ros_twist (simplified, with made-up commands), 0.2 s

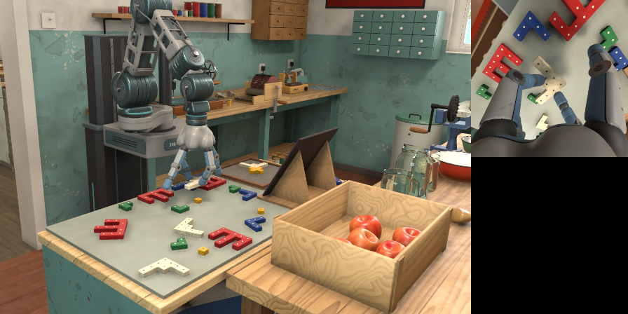R 441 -171 81, 0 -1 -100, 100 -1 0, 32, tips 0 -25 157, 98 0 156, 0 25 157, -109 0 150. Base. Camera 1306 -1052 507, -61 74 -28, 77 64 3

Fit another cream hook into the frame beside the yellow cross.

twist: {linear: {x: -0.046, y: 0.239, z: -0.006}, angular: {x: 0.00, y: 0.00, z: 0.00}}
gripper: {position: 0.017}
thumb: {thumb_x: 0.000, thumb_y: 0.000, thumb_z: 0.000}
index: {index_x: 0.000, index_y: 0.000, index_z: 0.000}
middle: {middle_x: 0.000, middle_y: 0.000, middle_z: 0.000}
ring: {ring_x: 0.000, ring_y: 0.000, ring_z: 0.000}
cmd_vel: {linear: {x: 0.000, y: 0.000}, angular: {z: 0.00}}
